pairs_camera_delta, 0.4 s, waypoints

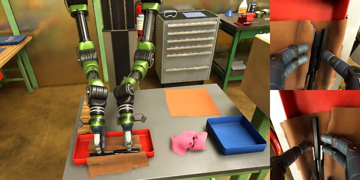R -151 250 858, 5 97 23, -2 -23 97, 22, tips 0 -20 145, 12 19 146, -12 19 146. L -27 241 866, 7 97 22, 8 22 -97, 23, tips 0 21 145, 12 -20 146, -12 -20 146. Base. Camera 1560, -4 -84 -54

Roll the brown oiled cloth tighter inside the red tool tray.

R: position x=-1 y=-8 z=+8 rotation rx=+10.8 ry=+0.4 rz=+0.5 grip=-1 thumb thumb_x=+0 thumb_y=+0 thumb_z=+0 index index_x=+0 index_y=-1 index_z=+0 middle middle_x=+0 middle_y=-1 middle_z=+0 | L: position x=-1 y=-4 z=+2 rotation rx=+8.7 ry=-0.3 rz=+0.8 grip=-6 thumb thumb_x=+0 thumb_y=-4 thumb_z=-1 index index_x=+0 index_y=+3 index_z=-1 middle middle_x=+0 middle_y=+4 middle_z=-1 | base forward=+0 left=+0 turn_left=+0.0
